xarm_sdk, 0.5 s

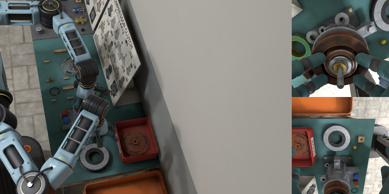R 368 -315 237, 0 0 -100, -100 9 0, 112, tips 19 -76 125, 19 77 125, -19 76 125, -19 -77 125. L 401 -112 161, 0 0 -100, -57 -82 0, 39, tips 19 28 112, 19 -27 112, -19 -27 112, -19 27 112. Base. Camera 135 -960 1553, 30 48 -82, 93 -35 13
right.set_servo_cartesian([368.5, -315.2, 236.7, 179.9, 0.1, -94.9])
right.set_gripper_position(850)
right.move_thumb(18.7, -76.5, 124.7)
right.move_index(18.6, 76.5, 125.0)
right.move_middle(-18.6, 76.5, 125.1)
right.move_ring(-18.6, -76.6, 125.3)
left.set_servo_cartesian([400.7, -111.5, 160.7, 179.9, 0.1, -35.1])
left.set_gripper_position(296)
left.move_thumb(18.6, 27.6, 111.9)
left.move_index(18.6, -27.4, 111.7)
left.move_middle(-18.6, -27.1, 111.9)
left.move_ring(-18.6, 27.1, 111.9)
base.move(0.0, 0.0, 0.0)

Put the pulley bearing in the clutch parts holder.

right.set_servo_cartesian([368.7, -315.3, 236.5, 179.8, 0.1, -94.9])
right.move_thumb(18.7, -65.8, 130.4)
right.move_index(18.6, 64.4, 130.8)
right.move_middle(-18.6, 63.5, 131.1)
right.move_ring(-18.6, -62.6, 131.3)
left.set_servo_cartesian([401.5, -111.7, 153.0, 179.8, 0.1, -34.8])
left.set_gripper_position(241)
left.move_thumb(18.5, 23.4, 109.5)
left.move_index(18.6, -23.4, 109.4)
left.move_middle(-18.6, -23.8, 109.6)
left.move_ring(-18.6, 23.8, 109.7)
base.move(-0.1, 0.1, 0.0)
